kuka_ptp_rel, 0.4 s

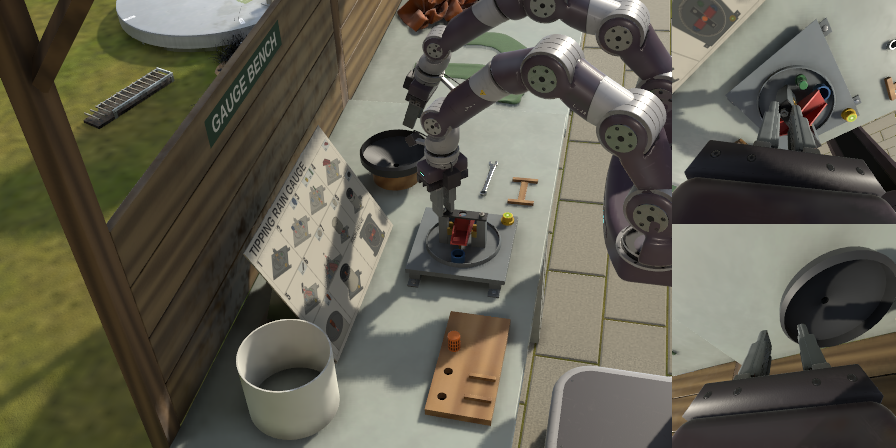R joints 7 36 23 68 -1 33 2, 617 -262 125, 33 -5 -94, 15 99 0, 39. L joints -17 25 24 84 0 46 150, 477 66 125, 0 0 -100, -72 -69 -1, 17. Torso joints 718. Base. Camera 173 1443 1274, 29 -71 -64, -95 -29 -11

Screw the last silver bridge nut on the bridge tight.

R: PTP_REL {A1 0.01, A2 0.05, A3 -0.02, A4 -0.04, A5 0.01, A6 0.02, A7 -0.02}
L: PTP_REL {A1 -0.03, A2 0.09, A3 0.05, A4 -0.05, A5 0.22, A6 -0.10, A7 -37.81}
L: GRIP(0.1)
